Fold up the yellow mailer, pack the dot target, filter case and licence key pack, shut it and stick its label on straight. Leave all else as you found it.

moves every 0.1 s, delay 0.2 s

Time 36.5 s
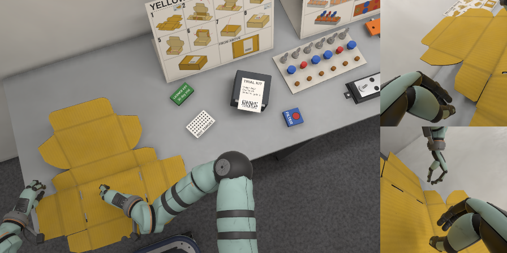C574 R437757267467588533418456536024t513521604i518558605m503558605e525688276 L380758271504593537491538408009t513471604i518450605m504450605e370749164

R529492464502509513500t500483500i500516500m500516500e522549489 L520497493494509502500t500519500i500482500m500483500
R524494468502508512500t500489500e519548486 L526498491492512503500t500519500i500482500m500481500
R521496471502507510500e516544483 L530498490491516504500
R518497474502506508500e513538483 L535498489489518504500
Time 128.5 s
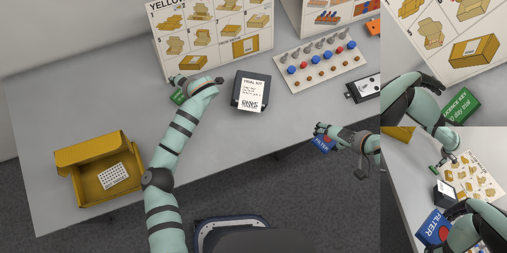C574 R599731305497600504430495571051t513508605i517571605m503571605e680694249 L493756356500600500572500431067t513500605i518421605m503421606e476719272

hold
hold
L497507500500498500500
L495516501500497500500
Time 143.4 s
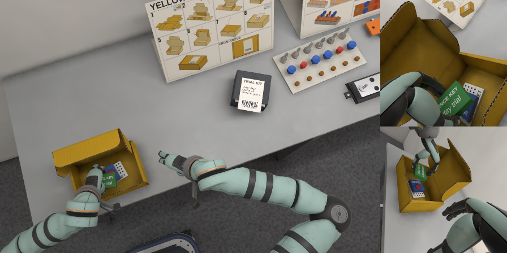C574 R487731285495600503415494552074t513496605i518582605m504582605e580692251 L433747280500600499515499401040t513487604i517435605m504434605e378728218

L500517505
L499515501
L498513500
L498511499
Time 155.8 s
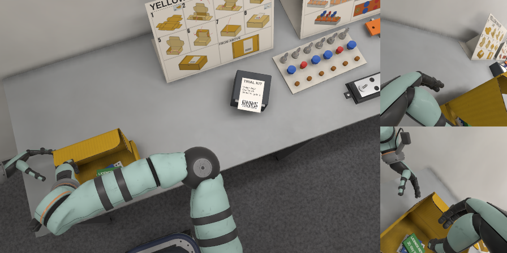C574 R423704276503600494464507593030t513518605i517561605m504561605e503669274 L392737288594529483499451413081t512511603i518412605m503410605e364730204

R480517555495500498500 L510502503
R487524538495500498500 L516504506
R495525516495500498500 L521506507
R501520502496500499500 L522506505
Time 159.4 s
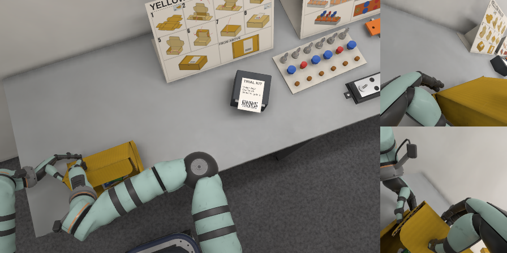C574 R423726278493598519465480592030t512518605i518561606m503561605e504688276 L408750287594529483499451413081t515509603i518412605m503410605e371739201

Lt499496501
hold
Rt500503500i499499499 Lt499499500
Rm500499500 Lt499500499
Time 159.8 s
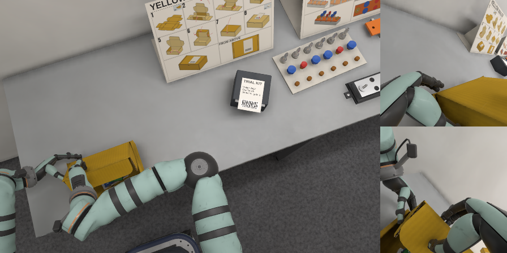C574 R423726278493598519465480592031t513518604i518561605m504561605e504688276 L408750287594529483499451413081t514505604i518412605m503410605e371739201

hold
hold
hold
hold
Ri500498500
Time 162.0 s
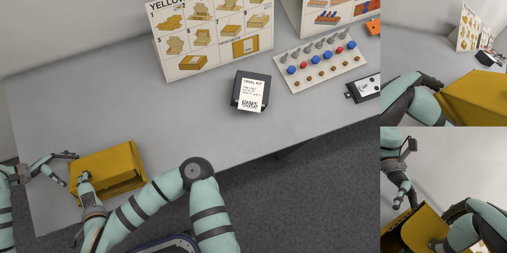C574 R426736272483587546469450581031t513518605i518561606m504561606e502702273 L403751286588535469480470407081t513509604i518412605m503410605e372737205

R504518490515500506500i500498499e504539486 L502503498i500499500
R502513492506500503500e505526489 Lm500501501
R502507495493500498500i499497499e507515494
R501502496477500491500t500504499e507507499
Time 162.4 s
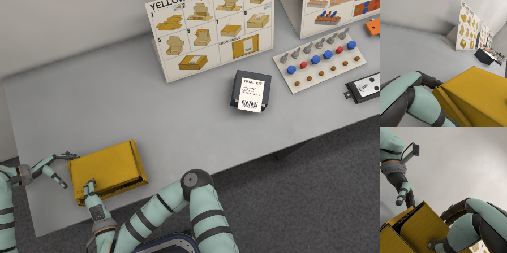C574 R427744269477574563473433569031t513518605i519562606m503561605e504718268 L404754285588536470480471407081t513510603i518411604m503410605e373738204

R501499496467500487500m500497499e504500502
R501498495470499489500i500497499e502496502
R502501495479499492500t500501499e501496502 Lm500501500
R503505496490500496500t500498500
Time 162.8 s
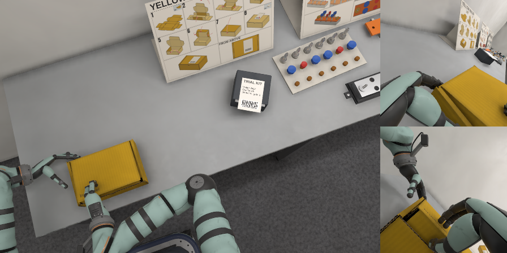C574 R427746267488594532466465588028t513520604i518560605m503561605e506720267 L404754285588536470480470407081t513511603i518410604m503410605e373738204

R502509496498500500500
R502510496504500502500t500497501
R502508497507500503500
R502505498i499500500
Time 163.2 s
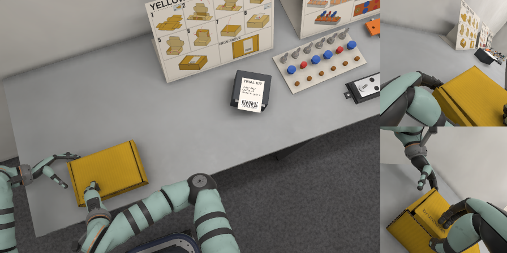C574 R428749265492598520465478591027t513519604i518559605m503560605e506721267 L404754285588536469480470407081t513511603i518410604m503411605e373738204

R501503499i499501500m500500501
R501502499m500501501
hold
Ri500501501
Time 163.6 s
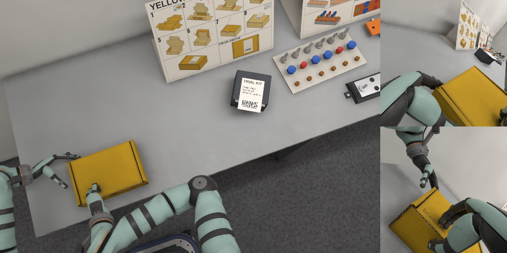C574 R428751264490596526465472590029t513518605i517559605m503560605e507722266 L404754285588536469480470407081t513511603i518410604m503410605e373738204

hold
R501499499500500500500t500503500i501499501m500498501 L500498501
R503489499501500500500t500506499i501498500m500499500 L496497506
R505479498502501501500t501514497i500492498m500496499e499498501 L492495509
R507477498502501501500t500501500i500499500m500499500 L490490506500500501500
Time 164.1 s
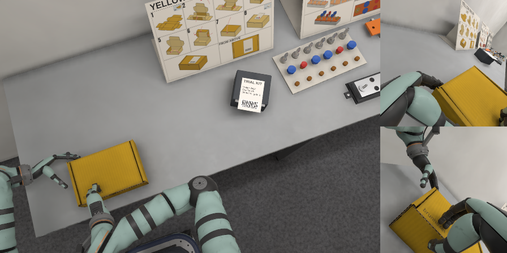C574 R428750264490596526465472589028t513519605i517560606m503560605e507723266 L403754286588536469480470407081t513511603i518410604m503411605e373737206

R510480498503501501500i500501500 L488484501501501503500
R514484501503501501500 L487475497504502507500
R519486505504502500500 L487468494507503511500
R525488508504503500500e520499504 L487468491510505516500e486490497
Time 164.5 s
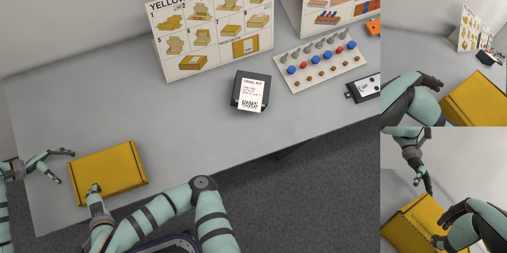C574 R431742264488595530467468589023t513523604i518557605m503558605e509723266 L398749288587539469479471407081t513511603i518410604m503411605e369732208

R530489512504503501500t500499500e527496506 L488472486513506521500
R536489516505504501500e534494505 L491477475516507526500
R542489519505506500500e540491505 L494481462518509531500
R547489522505507500500e547484506 L496485448521510535500
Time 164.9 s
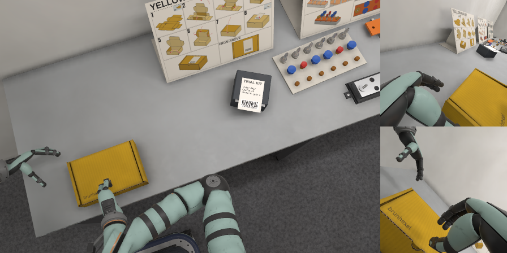C574 R443737269489593536470463588025t513521605i518558605m503558605e521723268 L392737283570566473479482404081t513511603i518410604m503411605e362729202

R551491525505507500500e555477504 L498488439522510537500
R555492529505508501500e561469499 L501489440520510534500
R557492530505508501500e563469490 L503492448516509528500
R550494527505507500500e554506473 L502496470508506516500
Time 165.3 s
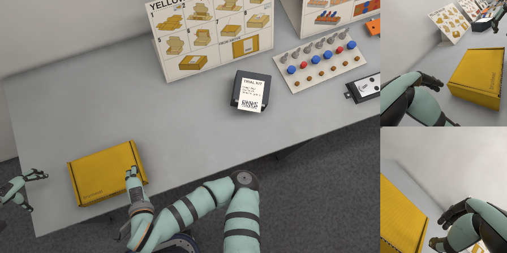C574 R464733280492590543479456587025t512521605i518558605m503558605e545713269 L388733261522598495471501404081t513511603i518410604m503411605e353732182

R543496523504506500500e542532462
R541497523504506500500e538513468 L500500500
R548497527505508500500e543478475
R564496536506510500500e551451471
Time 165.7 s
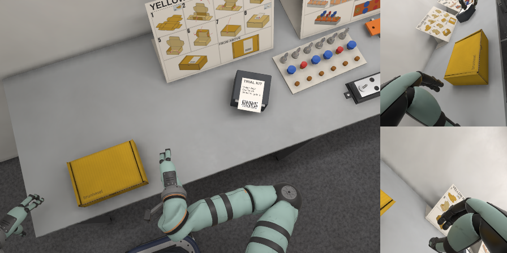C574 R486731292495587549489451586025t512521605i518558605m503558605e567715256 L388731251501600505464506407081t513511603i518410604m503411605e351733176

R577496542507511500500e549440465
R581496543507511501500e535441466
R581496545507511501500e521449472
R581497547507511500500
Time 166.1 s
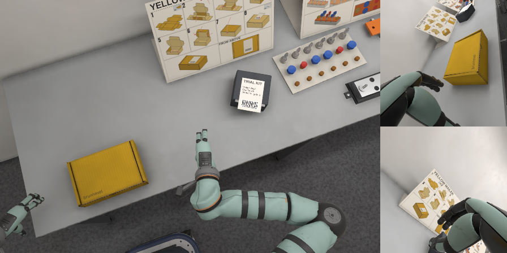C574 R516730309503582557501443582025t513521605i518558605m503558605e587691241 L388731251502600505463505407081t513511603i518410604m503411605e351733176

R565498537506510500500
R532498517
R508499503
hold
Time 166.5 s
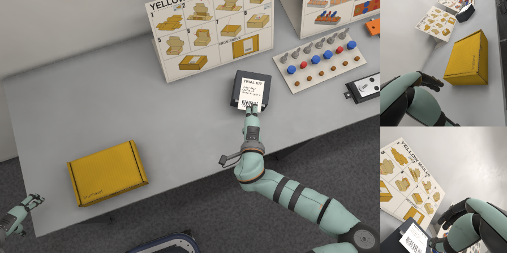C574 R546729326511577563512436576025t513521605i518558605m503558605e590680235 L388731251502600505464505407081t513511603i518410604m503411605e351733176

hold
hold
hold
L499499499
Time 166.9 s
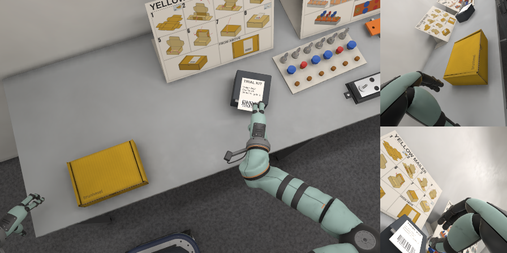C574 R547729326511577563513436576025t513521605i518558605m503558605e590680235 L388731251502600505463505407081t513511603i518410604m503411605e351733176

R499498498
L499499499
hold
hold
R498522503504501500500
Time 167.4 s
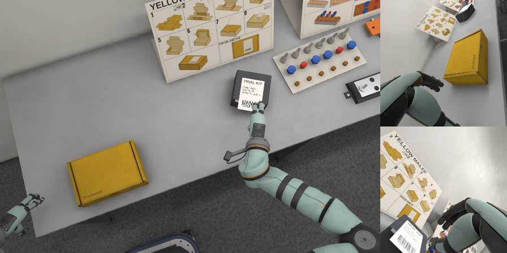C574 R547729326511577563513436575025t513520605i518558605m503558605e590680235 L387732251502600505464505407081t513511603i518410604m503411605e351733176

R496545506507501499500
R497544508506501499500
R498533509504501499500e491535507
R500521511
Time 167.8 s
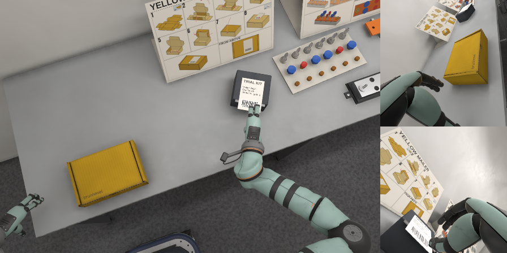C574 R546743329513572568514431571025t513520605i518558605m503558605e588697237 L388732251502600505464505407081t513511603i518410604m503411605e351733176

R501510512
R502504512
R502500512
R502498510
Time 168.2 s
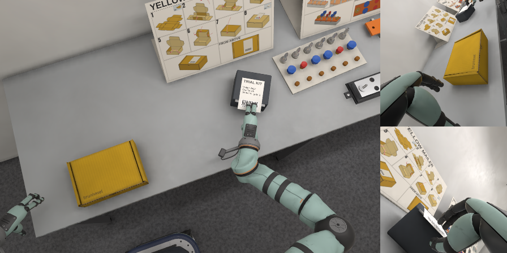C574 R546750335514571569513429570025t513520605i518558605m503558605e585704240 L387731251502600505464505407081t513511603i518410604m503411605e351733176

R502498508 L500499499
R501498504
hold
hold
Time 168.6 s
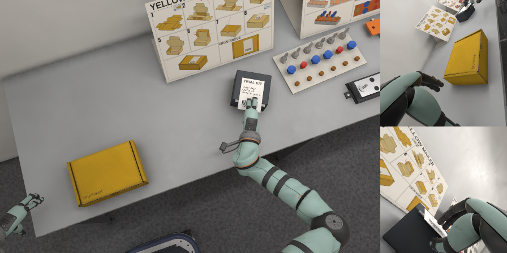C574 R547750339514571569514429570025t513520605i518558605m503558605e584705242 L388732251502600505464505407081t513511603i518410604m503411605e351733176

hold
hold
R500498499
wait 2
R500497498t500505500i500496500m500495500
R500496497
R500495496t500505500i500496500m500495500
R499495496t500505500i500495500m500495500
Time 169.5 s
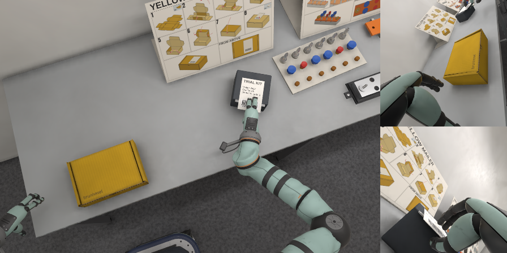C574 R547750339514571569513429570019t513523605i518555605m503555605e584704242 L388732251502600505464505407081t513511603i518410604m503411605e351733176

R499495497t500504500m500495500
R499496497t500505500i500495500m500495500
Rt500505500i500495500m500494500
Rt500505500i500495500m500494500
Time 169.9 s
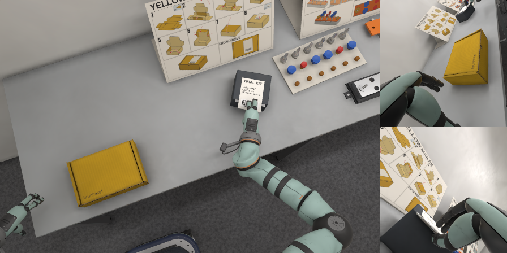C574 R547748337514571569513430570009t513528605i518551605m503549606e585703241 L388732251502600505464505407081t513511603i518410604m503411605e351733176

Rt500505500i500495500m500494500
Rt500506500i500495500m500499499
Rt500505498i500497499m500497498
R501498500t501513495i499493497m500494497
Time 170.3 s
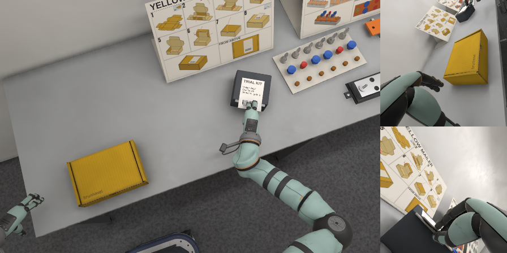C574 R547748337514571569513429569003t512531606i518546606m503546607e585703241 L387732251502600505464505407081t513511603i518410604m503411605e351733176

Rt502519491i499488494m501491496
R500497500t502519491i499487494m501491496
Rt502517492m501490495
Rt502516493
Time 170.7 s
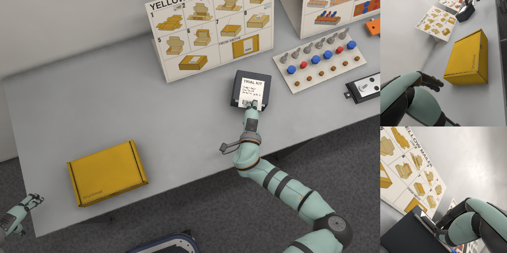C574 R547747338514571569513429569000t513535604i518545605m504546606e585703241 L387732251502600505464505407081t513511603i518410604m503411605e351733176

R500499499
hold
hold
R500495502
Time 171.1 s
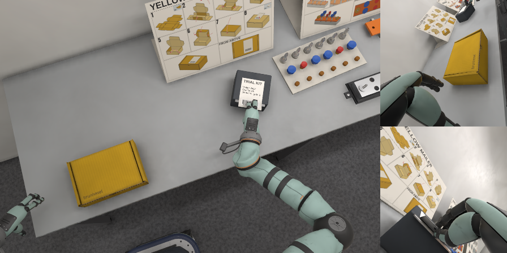C574 R547747338514571569513429569000t513535604i519544605m504545606e585703241 L387732251502600505464505407081t513511603i518410604m503411605e351733176

R501490505
R501486506
R501483506
R501477505503500500500e500489503
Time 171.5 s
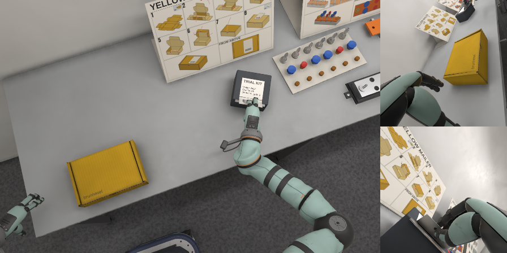C574 R547744340514571569513429570000t513536603i519543605m504544605e585701242 L388732251502600505464505407081t513511603i518410604m503411605e351733176

R501473504506500499500e500489503
R500471502509500498500
R499470500511500498500
R499471493512500498500
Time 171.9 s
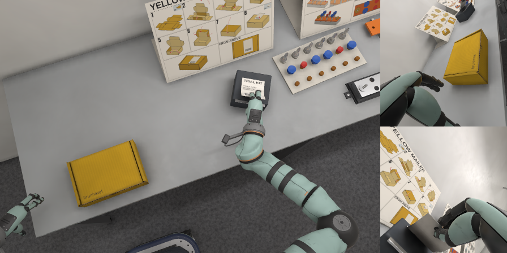C574 R548733342515565575512424564000t513536603i519543605m504544605e585697242 L388732251502600505464505407081t513511603i518410604m503411605e351733176

R498474484512500498500
R496482476510500498500
R495491469508500498500
R492496461506500499500e507495489
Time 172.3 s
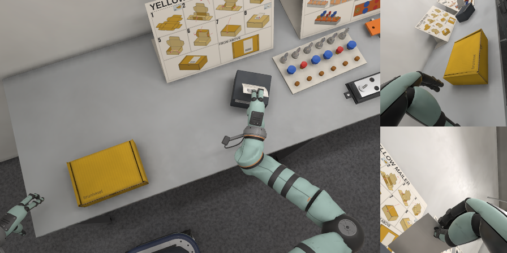C574 R547722337517551584510414550000t513536603i519543605m504544605e588694239 L388732251502600505463505407081t513511603i518410604m503411605e351733176

R490499456504500500500
R487500460503498500500
R483500467503497500500
R478501470503497500500
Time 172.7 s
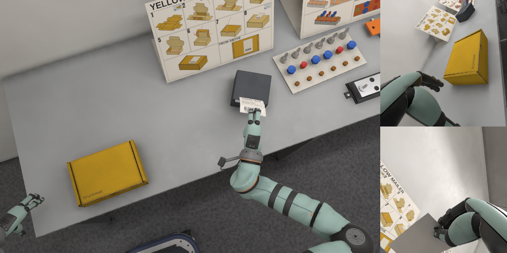C574 R542721319516545588508411544000t513536603i519543605m504544605e591692233 L388732251502600505464505407081t513511603i518410604m503411605e351733176

R474501471503497500500
R470501471503496500500e496523501
R466501472503495500500e493526504
R461502473503494500500e489532506
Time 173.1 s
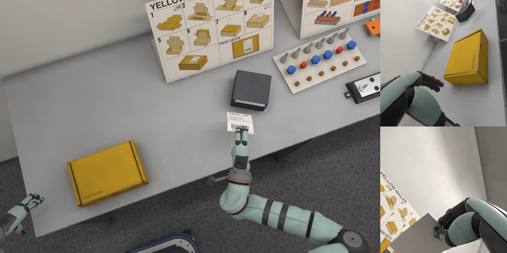C574 R531722307511541590506409541000t513536603i519543605m504544605e590700232 L387732251502600505464505407081t513511603i518410604m503411605e351733176

R457502473502493500500e484536508
R453502474502492500500e477538511
R449503476502492500500e472539514
R444503477502491500500e465539517
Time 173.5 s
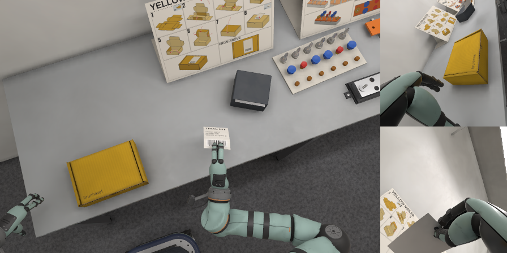C574 R512723296503538593502407538000t513536603i519543605m504544605e584716236 L387732251502600505464505407081t513511603i518410604m503411605e351733176

R440503479502490500500t503515494i498488494e459536519
R436503481502489500500e452532520
R432504482501488499500e447527520
R427504483501487499500e442522521
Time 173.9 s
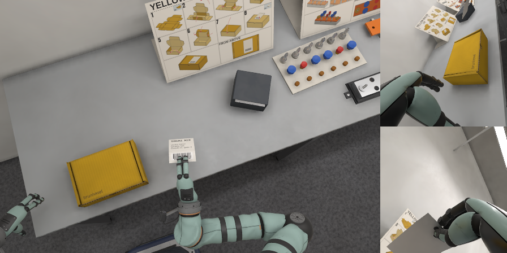C574 R486725287491535593498406535000t514536604i521543605m504544605e565733244 L387732251502600505464505407081t513511603i518410604m503411605e351733176

R424504485500486500500e439515520
R420504488500486500500e437508518
R423503491500486500500e440501515
R451501493499490499500
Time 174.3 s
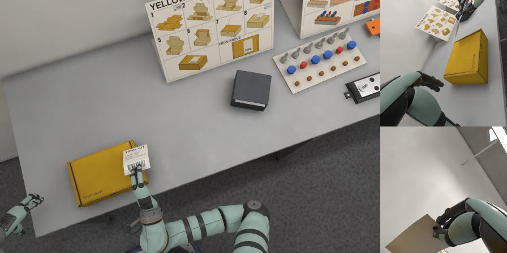C574 R452727282474534591491406532000t514535604i522542604m504544605e538740252 L387732251502600505464505407081t513511603i518410604m503411605e351733176

R484500496
R499499498500498500500
hold
Rt502516493i495488494m500493496
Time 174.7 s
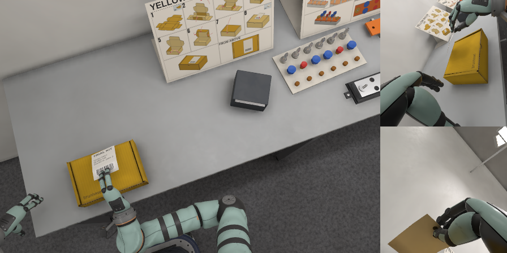C574 R439728280467534588488406532000t514535604i522542604m504544605e529740254 L387732251502600505464505407081t513511603i518410604m503411605e351733176

hold
hold
R501499500t504515493i499488494
hold
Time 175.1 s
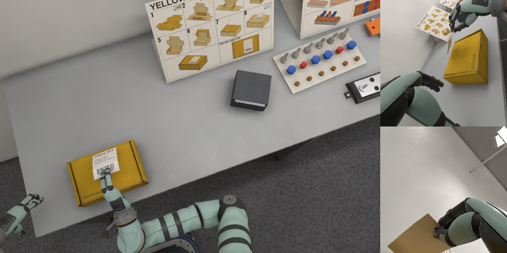C574 R439728280467534588488406532000t513536604i517543605m503544605e529740254 L387732251502600505464505407081t513511603i518410604m503411605e351733176

hold
hold
R501507501 L511502512501505500500t500495501i500508501m500505500
R502515503 L521505525502510499500e517511529
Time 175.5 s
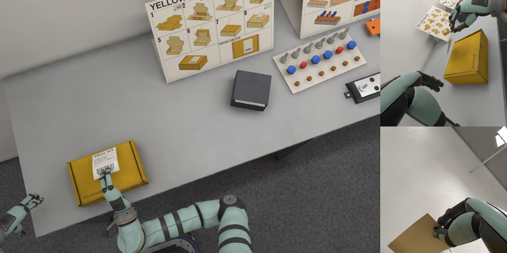C574 R439728280467534588488406532000t514536603i520543605m503544605e529740254 L387732251502600505464505407081t513511603i518410604m503411605e351733176

R503516503 L525505530502512499500t500494501i500507501m500505500e521511533
R503514501 L526505531502513499500t500493500i500505500m500505500e521508531
R503513497 L526505530502513499500i500505500m500505500e522506529
R503511494 L525506529502512498500t500495500i500505500m500505500e523505529
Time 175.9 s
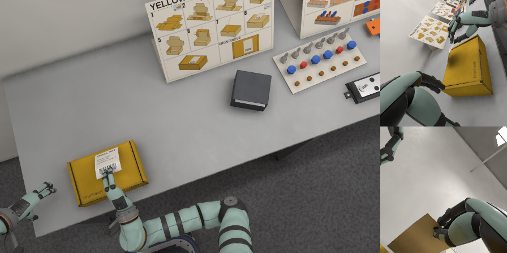C574 R439735282467534588488406532000t514535603i520543604m503544605e530742253 L397735264504600506448507415073t513504604i518419605m503417605e359736189

R502509493t502515493i497487493 L525506529502512498500t500494500i500505500m500505500e523503528
R502509494 L525506530503512499500t500494500i500505500m500505500e523501528
R503508495 L525505530503512499500t500494500i500505500m500505500e524498527
R503507495t504515494i501490495 L525505529502513499500t500494500i500505500m500505500e524496527
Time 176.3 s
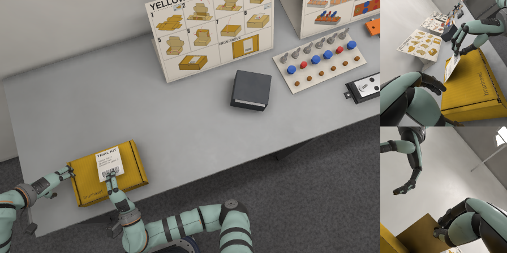C574 R440740279467534588488406532000t513536603i515543604m503543605e531744250 L408738277508599507433511426060t513497604i518426605m504423605e369737201

R502506495 L525505529502513499500t500495500i500505500m500505500e525494526
R502506495 L523505528502511499500t500495500i500505500m500505500
L514502517502506499500t500495500i500505500m500505500
L505500504t500495500i500505500m500505500
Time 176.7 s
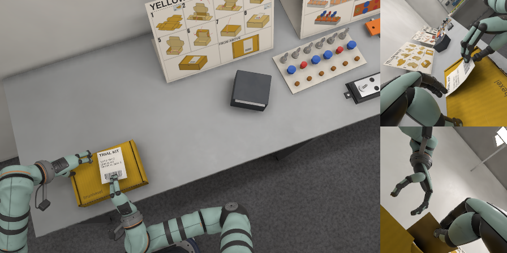C574 R441744278467534588488406532000t513536603i514544604m503543604e531745249 L418741290511599507421513441048t513491604i518432605m504429605e379734213

Li500505500m500505500
Rt502514494i502488495 L500498498501500500500t500496500i500505500m500505500
R500499499 Lt500496500i500505500m500505500
Lt500496500i500505500m500505500
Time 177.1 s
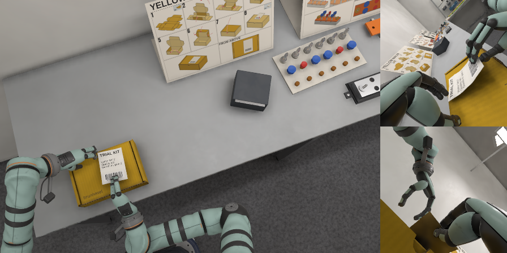C574 R441744277467534588488406532000t513536603i514544604m503543604e531745248 L420741291511599508420514442037t513486604i518438605m504435605e380734214

Lt500496500i500505500m500505500
Lt500496500i500505500m500505500
Lt500496500i500505500m500505500
Lt500496500i500505500m500505500
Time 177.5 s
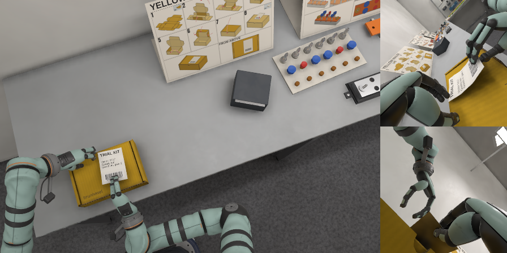C574 R441744278467534588488406532000t513536603i515544605m503543604e531745248 L420741291511599508420514442027t513481604i518444605m504441605e380734214

Rt501514494i502487494 Lt500496500i500505500m500505500
Lt500496500i500505500m500505500
Lt499496500i500504500m500505500
Lt499496500i500503500m500505500
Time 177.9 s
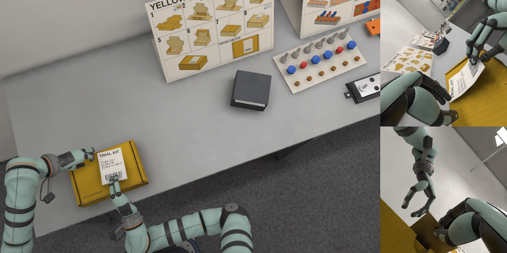C574 R441744277467534588488406532000t514535604i522542604m503544605e531745248 L420741291511599508420514442016t513477604i518450606m504447605e380734214

Rt500516493i494491495 Lt500495500m500504500
Lt500495500m500503500
Lt500497500m500501500
Lt500494498i500505498m500503499
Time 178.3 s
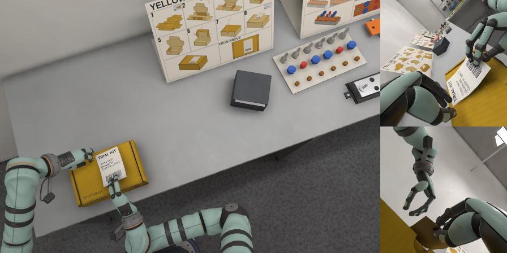C574 R441744277467534588488406532000t512535604i519542604m503544605e531745248 L420741291511599508420514442007t513472605i518453606m504452606e380734214

R500498499500501500500 Lt500498499i500502499m500501499
R500498499500502500500 Lt500499500i500499500
R500499499500502500500t503516493 Lm500499500
R499499499500502500500
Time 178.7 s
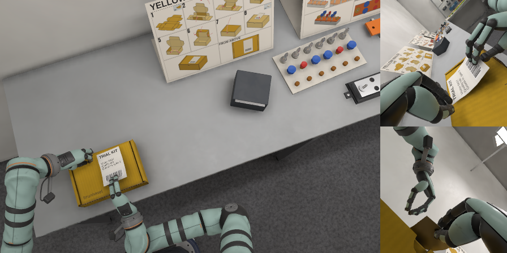C574 R441744278468534588488406532000t511535604i518542604m503544605e531746248 L420741291511599508420514442002t513468604i518455604m504453605e380734214

R500499500500502500500
R500499500500502500500
hold
R500498499500501500500
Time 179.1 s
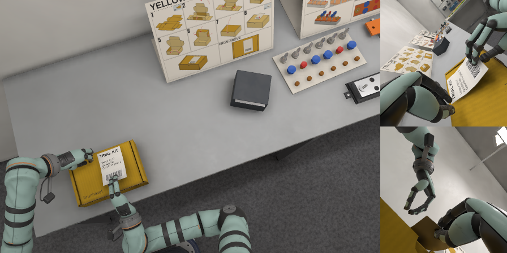C574 R441744278471534589489406533000t512535603i518542604m503544605e529747247 L420741291511599508420514442004t513469604i518453605m504453605e380734214

hold
hold
R500499496500499500500 L509499503507501490500
R500499495500498500500 L517500507514501480500
